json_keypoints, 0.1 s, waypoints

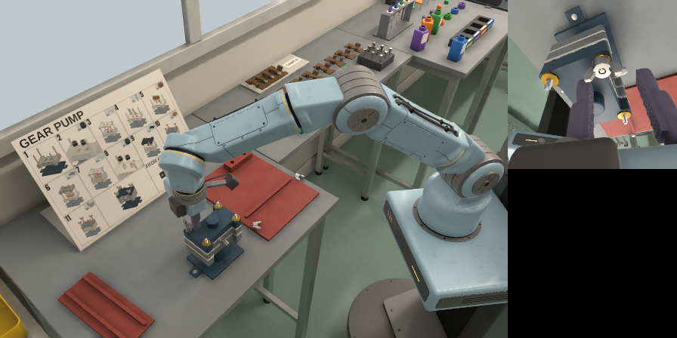R 693 51 145, -1 -2 -100, 53 -85 1, 38. Base. Camera 640 688 884, -9 -73 -68, -99 12 0
{"arm": {"points": [694.0, 53.3, 264.8, 677.7, 75.9, 144.6, 708.6, 27.0, 145.1]}, "base": [0.0, 0.0, 0.000]}

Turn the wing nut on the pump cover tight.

{"arm": {"points": [695.8, 60.5, 266.7, 680.7, 85.0, 146.6, 712.0, 36.4, 146.7]}, "base": [0.6, 0.4, 0.000]}
